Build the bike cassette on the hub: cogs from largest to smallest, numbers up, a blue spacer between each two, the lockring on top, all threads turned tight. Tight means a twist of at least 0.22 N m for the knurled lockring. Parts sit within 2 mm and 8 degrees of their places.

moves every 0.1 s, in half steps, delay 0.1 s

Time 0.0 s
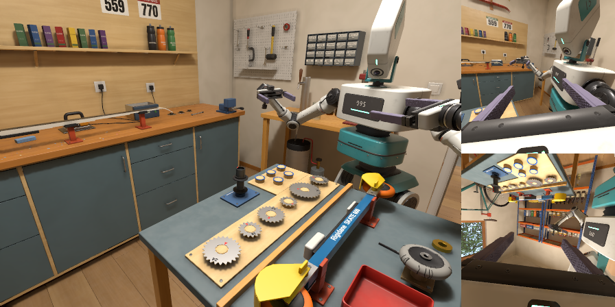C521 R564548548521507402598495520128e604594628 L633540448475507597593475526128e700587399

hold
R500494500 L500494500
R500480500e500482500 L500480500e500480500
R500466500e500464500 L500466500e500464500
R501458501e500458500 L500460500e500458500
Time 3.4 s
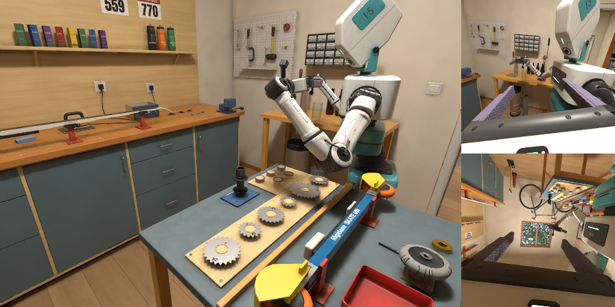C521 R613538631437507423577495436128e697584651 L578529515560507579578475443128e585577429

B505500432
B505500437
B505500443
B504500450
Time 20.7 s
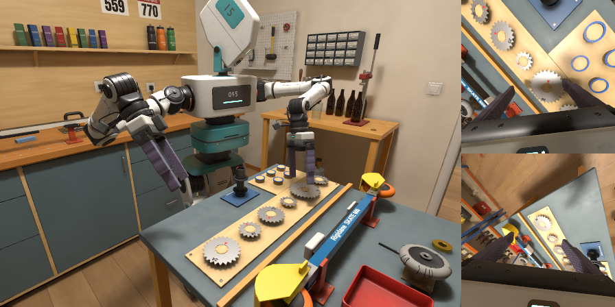C521 R469576378547584474496532595128e394558443 L568608448505598479480522595128e603531526

R472570423470524544500 L520550514523492506500
R481552443477518534500 L510536507
R489536463484512521500 L503524500501498499500
R494518483491506511500 L500512500
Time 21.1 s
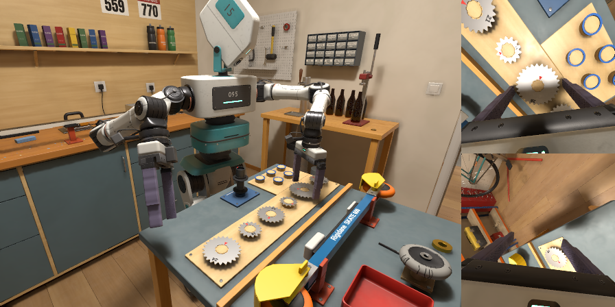C521 R463590362513586450498550586128e400561439 L572619452499600500473500596128e600538521

hold
R503500500
hold
hold
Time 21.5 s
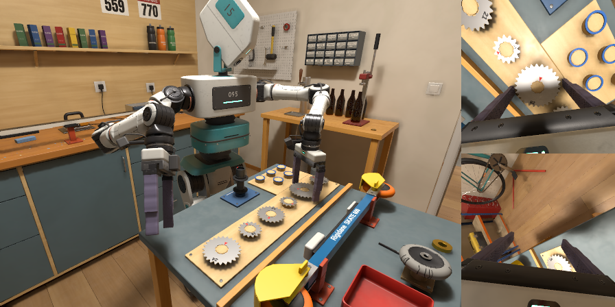C521 R462592359507584447498553585128e402562439 L572621452500600500472500596128e599538520

hold
L501500499500500500460
L501500499500500500460
L500500500500500500460
hold
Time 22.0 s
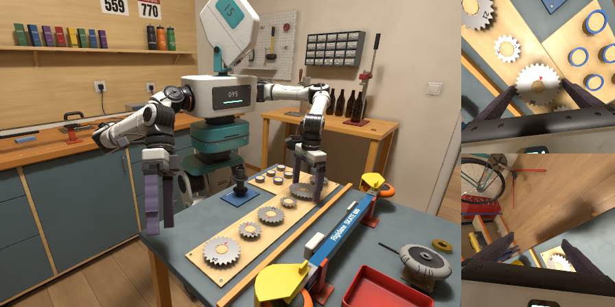C521 R462592359507584447498553585128e402563438 L573621452500600500472500596128e599538520

L500500500500500500460
L500500500500500500490
L500494500500500500490
L497484500500500500490
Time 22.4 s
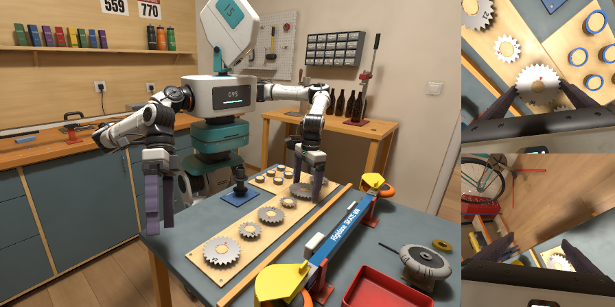C521 R462592359508584447498553585128e402563438 L573621452500600500472500596116e599538520

L487466499490504499500
L466450497475510494500
L451444495459514490500e524458538
L439448495448518487500e527458547
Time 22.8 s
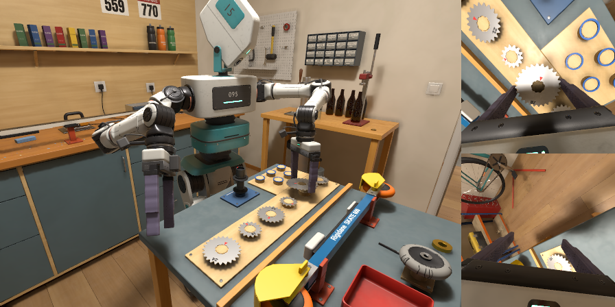C521 R462592359508584447498553585128e402563438 L568612451503599486477514596116e602534523

L426450497448522490500
L408448498459528493500
L398450497475534494500
L391454495490536496500
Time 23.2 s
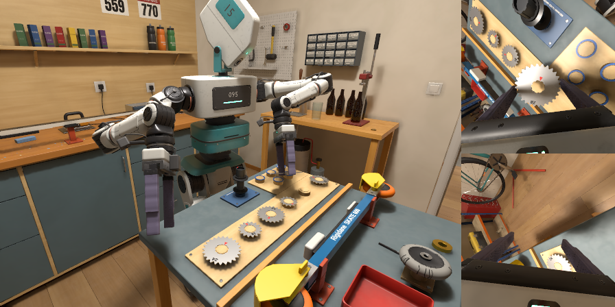C521 R462592359508584447498553585128e402563438 L550601450504588452497548588116e605527530

L387458496499534499500
L385462498500534503500
L391470498499532504500
L404480499499524501500e456486459
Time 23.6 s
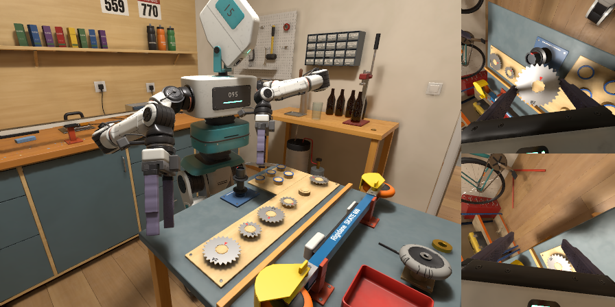C521 R462592359507584447498553585128e402563438 L526592449492587451520550584116e597523521

L425488498499514499500e454484462
L449494500499508499500
L472498500499504499500
hold
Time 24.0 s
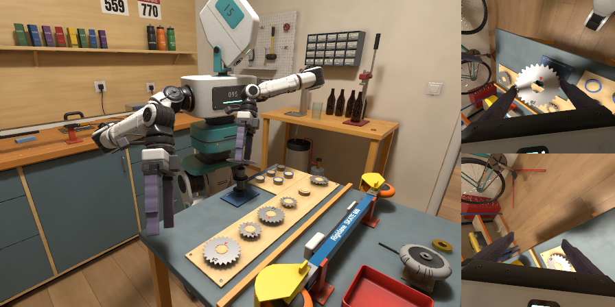C521 R462592359507584447498553585128e402563438 L511590449488586451529550582116e588520513

hold
hold
hold
L500506500510500499500
L500512500523500494500
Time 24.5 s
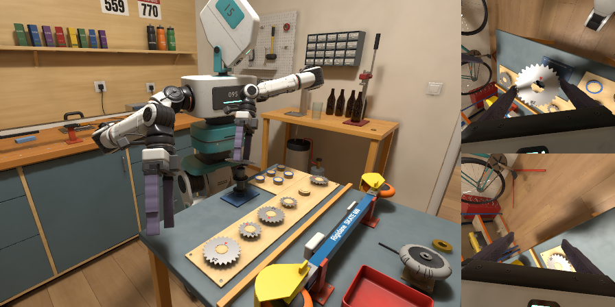C521 R462592359508584447498553585128e402563438 L511590449488586451529550581116e587520512

L500518500533502490500
L501522501535500490500
L501520501533500493500
L500514500523500494500
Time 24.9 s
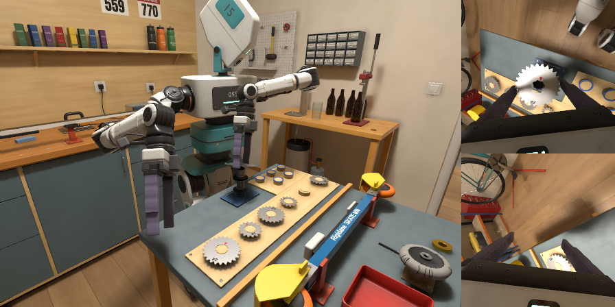C521 R462592359507584447498553585128e402563438 L511594449493596471532529590116e580521507

L499510501511500497500
L499506501504500499500
L501504499501500499500
L501502496504500499500
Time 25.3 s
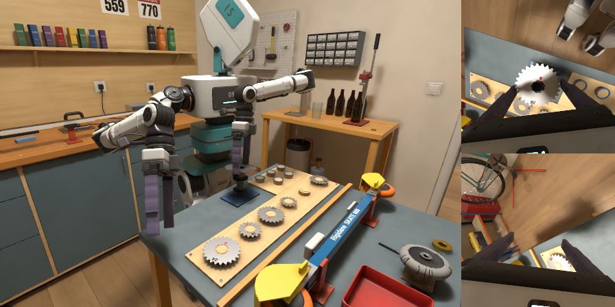C521 R462592359508584447498553585128e402563438 L511597450495598483532518593116e575523503

L500502497509500497500
L500502497511500497500
L499502496511500497500
L499502496511500497500
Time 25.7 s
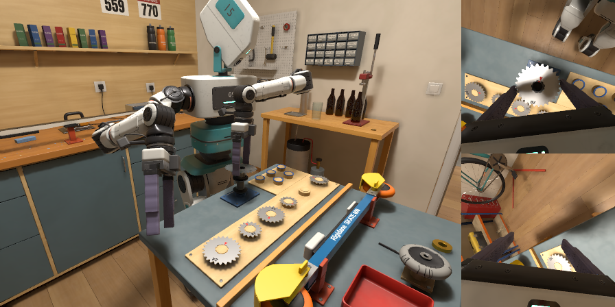C521 R462592359508584447498553585128e402563438 L511597449497599489533511594116e572524502

L499502496509500497500
L499502496509500497500
L500502500506500497500
L500502500503500500500
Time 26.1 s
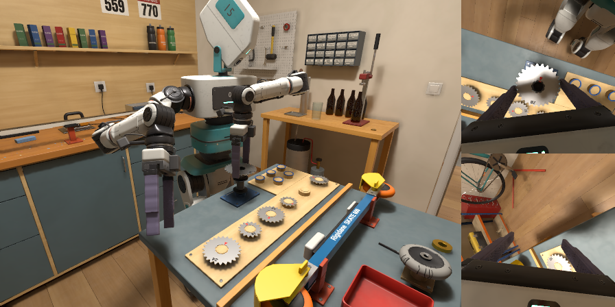C521 R462592359507584447498553585128e402563438 L511597449499600498533502594116e568525500

L501504501
L501502501500500500500
hold
L500500500501500499500
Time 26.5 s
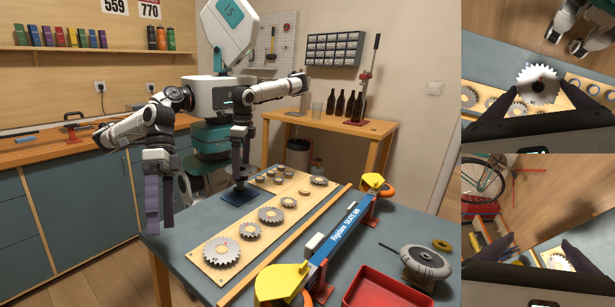C521 R462592359508584447498553585128e402563438 L511598449499600499533501594116e567525499

hold
hold
L500512500
L500526500
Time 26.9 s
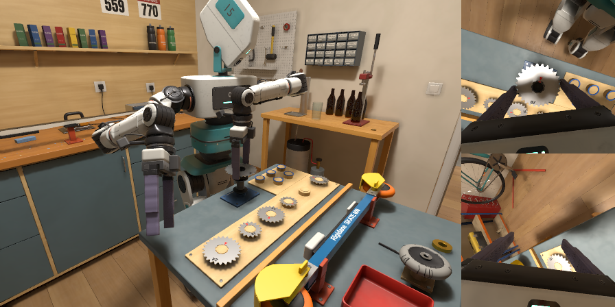C521 R462592359508584447498553585128e402563438 L511598449500600500533500594116e567525499

L500530500
L500524500
L500512500
L500504500
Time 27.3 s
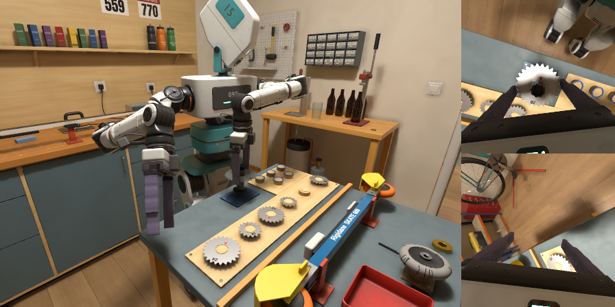C521 R462592359508584447498553585128e402563438 L511604449500600500533500594116e567528499

hold
hold
L500500500
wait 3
L500500500500500500510
L500500500500500500509
hold
hold
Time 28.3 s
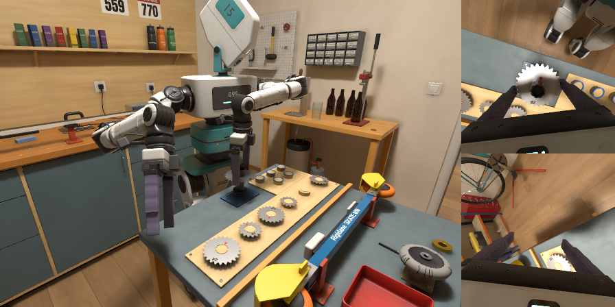C521 R462592359508584447498553585128e402563438 L511604449500600500533500594116e567528498

hold
hold
L500494500
L501480501499500501500
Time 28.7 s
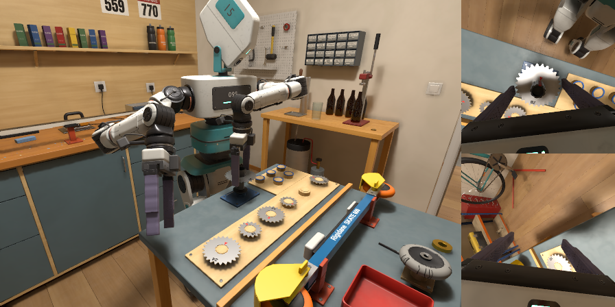C521 R462592359508584447498553585128e402563438 L511604449500600500533500594125e567528498

L508468509490498501500
L522462526475496506500
L532460541463496508500
L542468551456494510500
